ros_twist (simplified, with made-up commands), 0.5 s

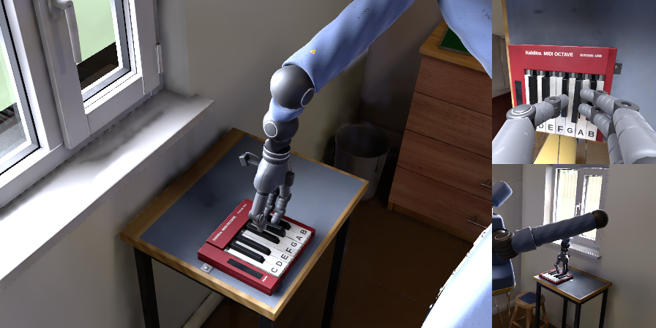R 625 -9 61, -2 14 -99, 20 -97 -14, 18, tips 0 -21 176, 15 20 178, -15 19 179. Base. Camera -25 773 1098, 52 -56 -65, -72 -69 2

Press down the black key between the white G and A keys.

twist: {linear: {x: -0.008, y: 0.023, z: 0.024}, angular: {x: 0.00, y: 0.00, z: 0.00}}
gripper: {position: 0.022}
thumb: {thumb_x: 0.000, thumb_y: -0.004, thumb_z: 0.002}
index: {index_x: 0.000, index_y: -0.015, index_z: -0.004}
middle: {middle_x: 0.000, middle_y: -0.016, middle_z: -0.005}
cmd_vel: {linear: {x: 0.000, y: 0.000}, angular: {z: 0.000}}
